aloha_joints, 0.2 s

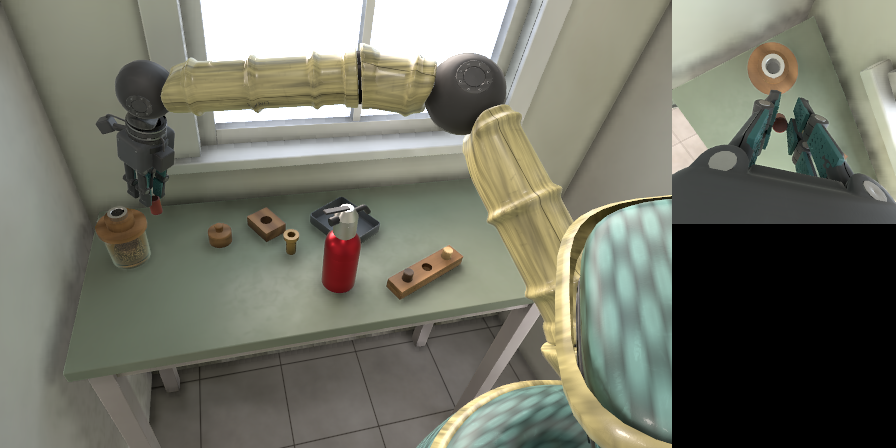R joints 123 2 68 74 119 68 31, 813 242 1021, 24 15 -96, 55 -83 0, 20. Torso joints 464. Camera 76 260 1560, 63 -39 -67, -46 -88 8
[2.154, 0.034, 1.181, 1.294, 2.083, 1.185, 0.549, 0.18, 0.464]

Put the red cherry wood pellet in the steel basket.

[2.124, -0.044, 1.190, 1.188, 2.082, 1.196, 0.525, 0.15, 0.464]
